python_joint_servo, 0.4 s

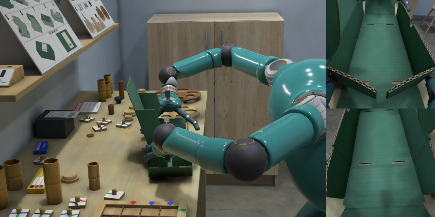R joints 99 87 -70 106 135 -58 24, 498 -161 27, -6 70 -71, 100 8 -1, 126, tips 0 -97 129, 12 96 132, -12 96 132. L joints 88 82 -58 116 -52 42 -143, 483 84 34, 4 -82 -57, -100 -4 -1, 126, tips 0 77 144, 12 -80 144, -12 -73 146. Torso joints 311. Base. Camera 367 1558 635, 8 -95 -29, -100 -8 -3
right.servo_j([1.731, 1.515, -1.214, 1.845, 2.348, -1.009, 0.418])
right.gripper.move(0.126)
right.move_thumb(0.000, -0.097, 0.129)
right.move_index(0.012, 0.096, 0.132)
right.move_middle(-0.012, 0.096, 0.132)
left.servo_j([1.528, 1.436, -1.010, 2.020, -0.905, 0.730, -2.504])
left.gripper.move(0.126)
left.move_thumb(0.000, 0.077, 0.144)
left.move_index(0.012, -0.080, 0.144)
left.move_middle(-0.012, -0.073, 0.146)
torso.move(0.311)
base.move(0.000, 0.000, 0.000)

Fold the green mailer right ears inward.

right.servo_j([1.734, 1.520, -1.208, 1.844, 2.351, -1.017, 0.419])
right.move_thumb(0.000, -0.086, 0.138)
right.move_index(0.012, 0.084, 0.140)
right.move_middle(-0.012, 0.083, 0.140)
left.servo_j([1.527, 1.436, -1.010, 2.022, -0.908, 0.727, -2.504])
left.gripper.move(0.121)
left.move_thumb(0.000, 0.073, 0.146)
left.move_index(0.012, -0.079, 0.144)
left.move_middle(-0.012, -0.068, 0.147)
